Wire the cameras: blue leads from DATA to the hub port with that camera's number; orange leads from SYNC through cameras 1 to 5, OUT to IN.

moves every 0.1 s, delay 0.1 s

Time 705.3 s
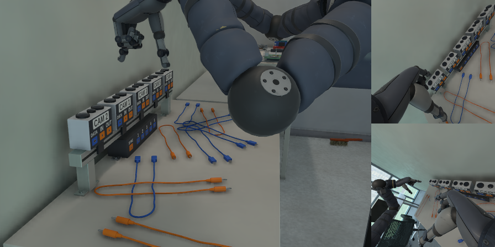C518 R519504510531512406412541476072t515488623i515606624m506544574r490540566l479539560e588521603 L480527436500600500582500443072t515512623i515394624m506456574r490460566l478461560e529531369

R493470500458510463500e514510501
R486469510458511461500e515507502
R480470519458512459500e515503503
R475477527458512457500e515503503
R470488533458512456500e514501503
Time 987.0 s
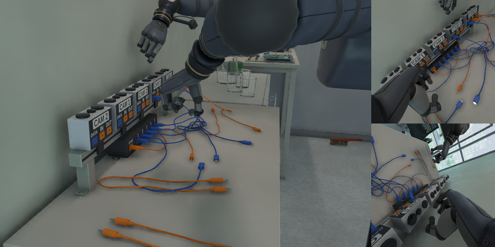C518 R472545545458591497506500400012t517528606i518566608m506543575r490540566l479539559e563504589 L502564461508599515585502448016t517475607i517431608m506456574r490460566l479461560e523503361

hold
R511500497500497499500t500501500i500499500 L500498498499503501500
R525500494500494498500t500503499i500497499m500500499r500500499l500500499 L501495496498507501500t500497499i500503499m500500499r500500499l500500499
R539501492500489496500t500502500i500498500m500500499r500500501l500500501 L503494493497510502500t500498500i500503500m499500500r499500500l501500500
R547501491501485494500t500502499i500498499r500500499l501500500e518499512 L504494490496513504500t500498499
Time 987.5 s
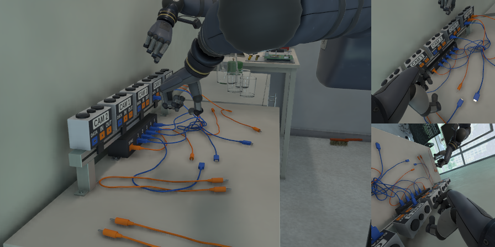C518 R481545543461592494514500401009t517530606i518564607m506543574r490540566l479539559e568505592 L502562459507599512581501441013t517473606i517433607m506456574r490460565l479461559e525501359

R549503491501482492500t500499500i500500501m500500501r500500501l500500501e513497509 L504496487495514504500t500499500r500500501
R548504492502479491500t500500501 L504498485495514504500i500502499r501500500
R546504492502477491500 L505499485496514504500i500501500m501500500
R544505493503477491500 L505499485496514504500
R543507494504476491500 L505499485496514504500
